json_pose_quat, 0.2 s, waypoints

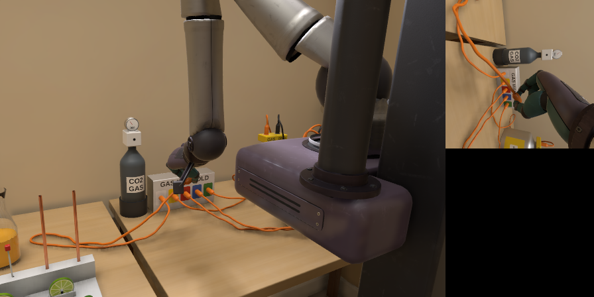R 467 94 947, 42 -56 -72, 86 50 11, 2, tips 14 35 123, 17 60 125, 7 45 63, -10 43 56, -22 42 51. Base. Camera -303 462 1253, 83 -50 -25, -51 -86 4
{"arm": {"position": [0.467, 0.094, 0.947], "rotation": [0.350, 0.480, 0.792, -0.140], "gripper": 0.002, "thumb": [0.014, 0.035, 0.123], "index": [0.017, 0.060, 0.125], "middle": [0.007, 0.045, 0.063], "ring": [-0.010, 0.043, 0.056], "little": [-0.022, 0.042, 0.051]}, "base": [0.000, 0.000, 0.000]}

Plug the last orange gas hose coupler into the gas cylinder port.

{"arm": {"position": [0.492, 0.125, 0.982], "rotation": [0.371, 0.349, 0.859, -0.056], "gripper": 0.000, "thumb": [0.018, 0.060, 0.113], "index": [0.021, 0.036, 0.113], "ring": [-0.011, 0.042, 0.056], "little": [-0.021, 0.041, 0.051]}}
